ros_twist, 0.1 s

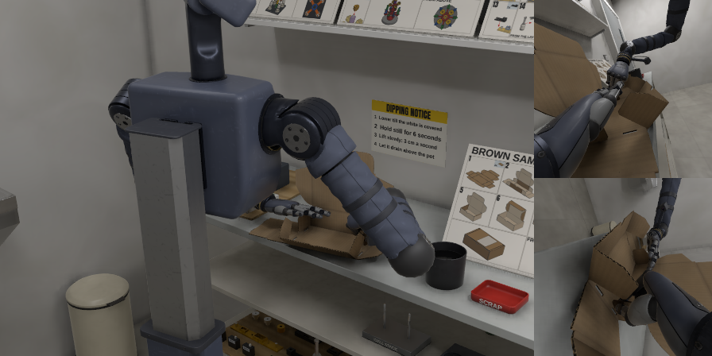R 481 -173 26, 58 2 -81, 0 100 2, 0, tips 15 43 123, 16 54 126, 7 45 63, -10 43 56, -22 42 51. L 442 19 10, -27 -57 -77, -18 82 -54, 28, tips 56 -103 75, 26 -140 102, 4 -153 102, -18 -145 97, -39 -124 84. Base. Camera -1136 -871 878, 79 49 -36, 51 -86 -4

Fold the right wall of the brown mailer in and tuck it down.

right_twist: {linear: {x: -0.008, y: -0.001, z: 0.026}, angular: {x: 0.00, y: 0.00, z: 0.00}}
right_gripper: {position: 0.000}
right_thumb: {thumb_x: -0.005, thumb_y: -0.093, thumb_z: 0.036}
right_index: {index_x: -0.030, index_y: 0.154, index_z: 0.070}
right_middle: {middle_x: 0.000, middle_y: 0.000, middle_z: 0.000}
right_ring: {ring_x: 0.000, ring_y: 0.000, ring_z: 0.000}
right_little: {little_x: 0.000, little_y: 0.000, little_z: 0.000}
left_twist: {linear: {x: 0.000, y: 0.000, z: 0.000}, angular: {x: 0.00, y: 0.00, z: 0.00}}
left_gripper: {position: 0.028}
left_thumb: {thumb_x: 0.000, thumb_y: 0.000, thumb_z: 0.000}
left_index: {index_x: 0.000, index_y: 0.000, index_z: 0.000}
left_middle: {middle_x: 0.000, middle_y: 0.000, middle_z: 0.000}
left_ring: {ring_x: 0.000, ring_y: 0.000, ring_z: 0.000}
left_little: {little_x: 0.000, little_y: 0.000, little_z: 0.000}
cmd_vel: {linear: {x: 0.000, y: 0.000}, angular: {z: 0.00}}
